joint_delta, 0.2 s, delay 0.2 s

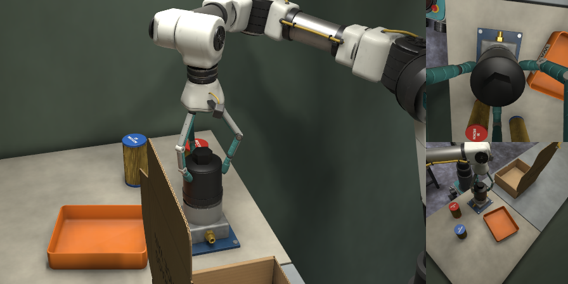R joints 105 47 -86 102 -81 100 -108, 501 -157 986, 0 0 -100, 96 -28 0, 74, tips 0 -42 198, 38 22 199, -38 22 199. Torso joints 277. Base. Camera 673 1050 1739, -14 -86 -49, -99 16 0

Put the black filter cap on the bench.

R499498507495501507313485t500545487i441467476m559467475 B500500500
